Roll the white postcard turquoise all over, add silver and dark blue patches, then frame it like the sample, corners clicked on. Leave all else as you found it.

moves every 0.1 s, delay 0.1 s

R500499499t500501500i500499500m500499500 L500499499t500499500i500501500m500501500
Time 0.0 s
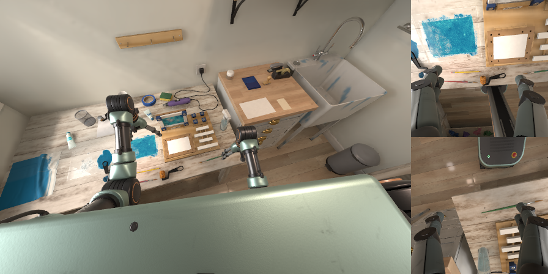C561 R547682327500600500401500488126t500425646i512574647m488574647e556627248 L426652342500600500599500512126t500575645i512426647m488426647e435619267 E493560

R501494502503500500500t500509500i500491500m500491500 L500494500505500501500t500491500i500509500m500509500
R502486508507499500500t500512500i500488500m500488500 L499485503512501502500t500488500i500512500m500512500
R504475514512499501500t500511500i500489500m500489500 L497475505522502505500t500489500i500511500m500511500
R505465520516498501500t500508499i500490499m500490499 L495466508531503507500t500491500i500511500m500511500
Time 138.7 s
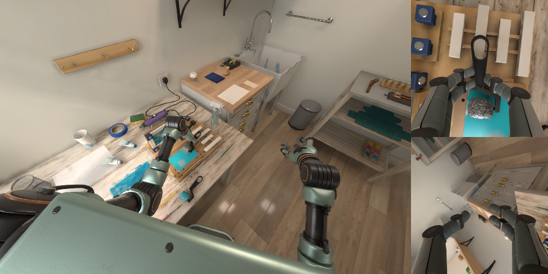C552 R601620340527549583426566485034t500474646i512525647m488525647e573628221 L485664376525593529576500435012t500515645i512484646m488488645e451623283 E514552

L487499487
L486500486
hold
L501500500
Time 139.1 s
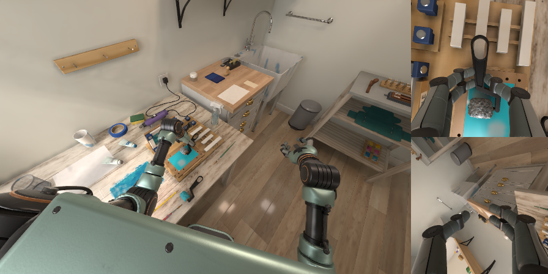C552 R601620340527549583426566485034t500474646i512525647m488525647e573628222 L480664372525592529576500435012t500515645i512484646m488488645e447625279 E514552

L508500507
L512500511
L511498511
L509494509
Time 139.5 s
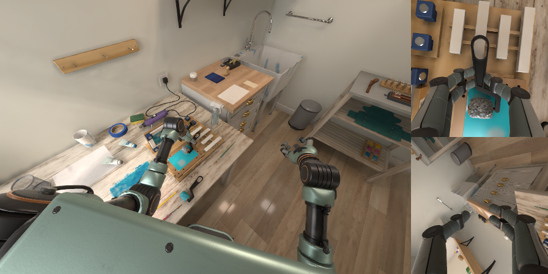C552 R601620340527549583426566485034t500474646i512525647m488525647e573628221 L484664375525593529576500435012t500515645i512484646m488488645e450624282 E514552

L504486504
L501479500
L499478499
L499481499
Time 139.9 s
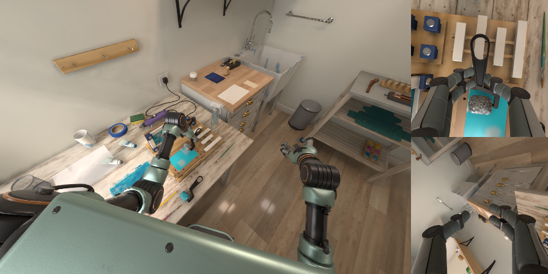C552 R601620340527549583426566485034t500474646i512525647m488525647e573628221 L486658377525592529576500435012t500515645i512484646m488488646e452622285 E514552

L499488499
hold
Li500524488m500523489
hold
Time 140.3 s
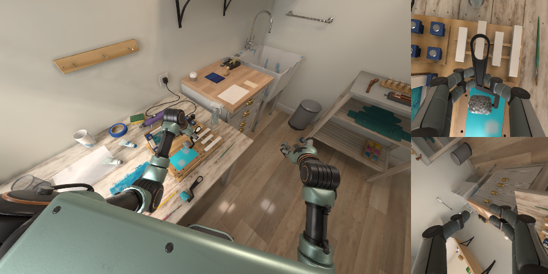C552 R601620340527549583426566485034t500474646i512525647m488525647e573628221 L485654377525592529576500435012t500515645i512484646m488488646e452622286 E514552

L499498500
L496490504502501501500
L492481509503501502500
L487469515504502503500
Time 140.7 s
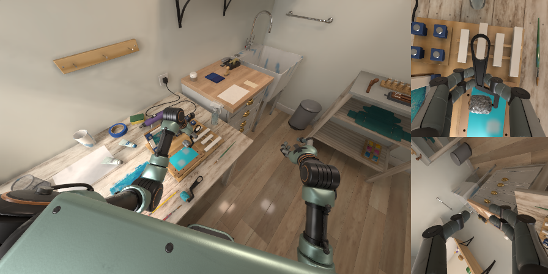C552 R601620340527549583426566485034t500474646i512525647m488525647e573628221 L484651379524592531575502434012t500515645i512485646m488488646e452621286 E514552

L482461520505503504500
L478454522506503505500
L475453521505502505500
L471452520505501506500
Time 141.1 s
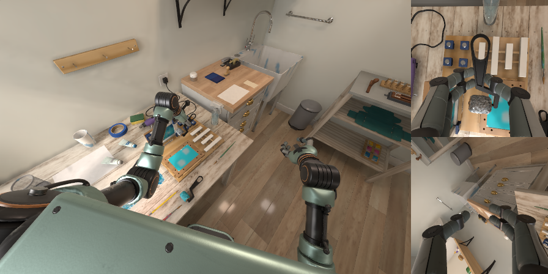C552 R601620340527549583426566485034t500474646i512525647m488525647e573628221 L476634388520591537572512432012t500515645i512485646m488488646e448617295 E514552

L468455517504501506500
L464459514502500506500
L460465511501499506500
L457475507499498506500
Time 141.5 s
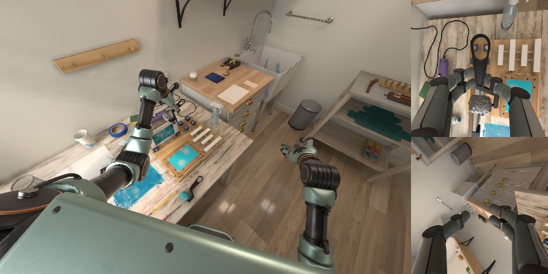C552 R601620340527549583426566485034t500474646i512525647m488525647e573628221 L461616395512591541570521432012t500515645i512485646m488488646e440608306 E514552

L453485504497496506500
L451500500494495504500
L451512497492494503500
L452523493490493502500
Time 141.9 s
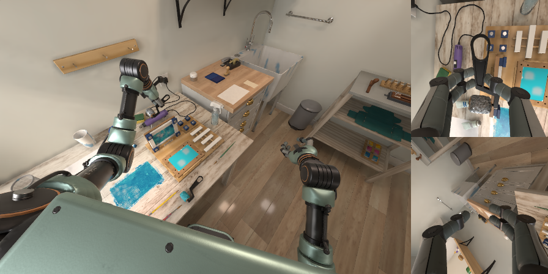C552 R601620340527549583426566485034t500474646i512525647m488525647e573628221 L440612397503594535573522435012t500515645i512485646m488488646e427601311 E514552

L454530489490492502500
L457534485490491501500
L459536482490491500500
L462538480490491500500
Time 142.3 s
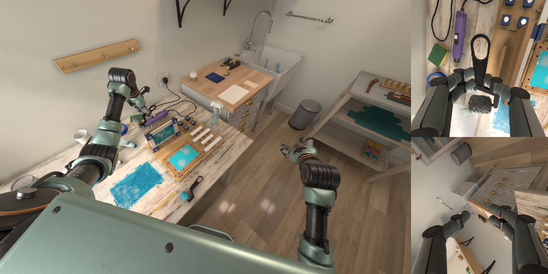C552 R601620340527549583426566485034t500474646i512525647m488525647e574628221 L418628391498598518581512443012t500515645i512485646m488488646e414599306 E514552

L464538479491491501500
L465537477491491501500
L467534475491491501500
L471531476492492501500
